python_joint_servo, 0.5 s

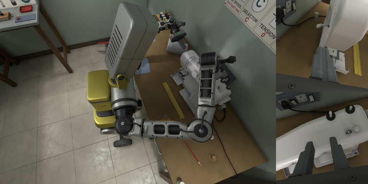R joints 104 18 -75 87 71 -91 -121, 547 -21 325, 58 9 -81, 15 -99 0, 29. L joints 48 61 -34 71 -47 76 -73, 528 317 204, 32 -88 -34, -94 -34 0, 0. Torso joints 319. Base. Camera 73 -360 923, 8 45 -89, 99 -15 1
right.servo_j([1.809, 0.308, -1.314, 1.524, 1.231, -1.595, -2.115])
right.gripper.move(0.029)
left.servo_j([0.844, 1.062, -0.593, 1.248, -0.829, 1.327, -1.280])
left.gripper.move(0.000)
torso.move(0.319)
base.move(0.000, 0.000, 0.000)

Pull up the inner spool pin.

right.servo_j([1.813, 0.271, -1.311, 1.345, 1.248, -1.580, -2.234])
right.gripper.move(0.026)
left.servo_j([0.844, 1.062, -0.592, 1.247, -0.828, 1.328, -1.281])
